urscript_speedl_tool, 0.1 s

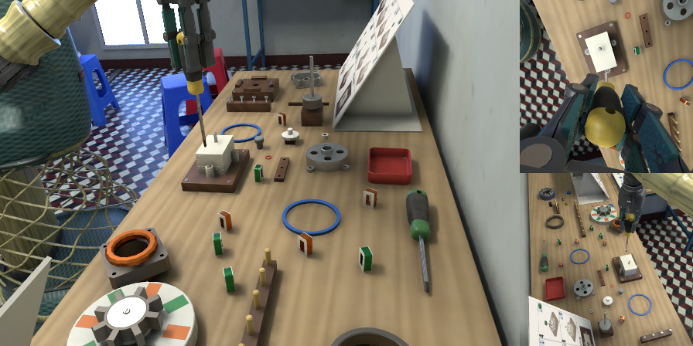R -124 180 693, -1 100 -1, 69 0 -72, 31. Camera 423, -4 51 86, 100 8 0

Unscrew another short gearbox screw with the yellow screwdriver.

speedl(in_tool([-0.004, 0.013, 0.026, 0.01, 0.00, 1.27]), a=5)
rq_move(207)
